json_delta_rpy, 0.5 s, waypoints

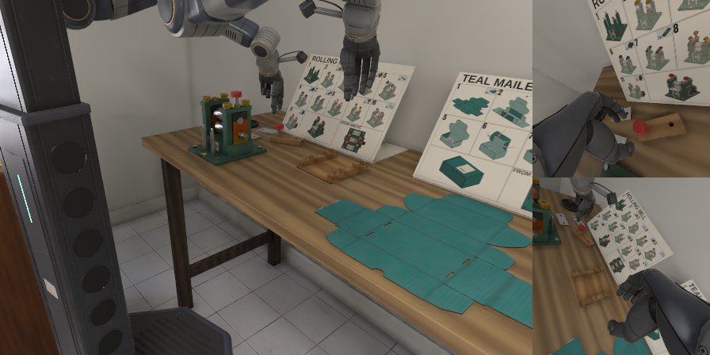R 375 -374 247, 0 0 -100, 94 35 0, 44, tips 15 17 124, 22 76 126, 4 76 126, -13 76 121, -27 78 109. L 587 -31 121, 0 0 -100, -90 -44 0, 41, tips 15 -19 125, 23 -74 126, 7 -75 125, -10 -41 65, -22 -40 59. Base. Camera -405 -717 411, 74 54 -41, 59 -81 0

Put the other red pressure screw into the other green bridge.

{"right": {"position": {"x": -0.1, "y": -0.1, "z": -0.2}, "thumb": {"thumb_x": 0.2, "thumb_y": -0.2, "thumb_z": 0.0}, "index": {"index_x": 0.0, "index_y": 0.6, "index_z": 0.0}, "middle": {"middle_x": 0.0, "middle_y": 0.1, "middle_z": 0.0}, "little": {"little_x": -0.1, "little_y": 0.1, "little_z": 0.0}}, "left": {"position": {"x": 19.1, "y": -2.9, "z": -46.5}, "rotation": {"roll": -0.2, "pitch": -0.3, "yaw": 19.3}, "thumb": {"thumb_x": 0.1, "thumb_y": 0.2, "thumb_z": 0.0}, "middle": {"middle_x": -0.8, "middle_y": 0.3, "middle_z": 0.7}, "ring": {"ring_x": 0.0, "ring_y": -0.1, "ring_z": -0.3}, "little": {"little_x": 0.3, "little_y": 0.0, "little_z": -0.3}}, "base": {"forward": 0.0, "left": -0.1, "turn_left": 0.0}}
